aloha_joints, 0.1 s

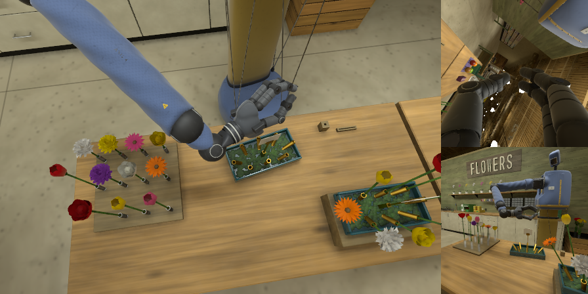R joints 68 69 -102 102 -8 74 19, 577 -260 1135, -29 96 6, -47 -20 86, 17, tips 0 -20 176, 15 19 178, -15 19 178. Torso joints 888. Base. Camera 869 -557 1711, -33 11 -94, 33 95 -1
[1.187, 1.212, -1.778, 1.778, -0.140, 1.286, 0.324, 0.11, 0.000, -0.020, 0.176, 0.015, 0.019, 0.178, -0.015, 0.019, 0.178, 0.888, 0.000, 0.000, 0.000]

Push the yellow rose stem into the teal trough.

[1.030, 1.222, -1.663, 1.777, -0.002, 1.296, 0.445, 0.11, 0.000, -0.020, 0.176, 0.015, 0.019, 0.178, -0.015, 0.019, 0.178, 0.888, 0.000, 0.000, 0.000]
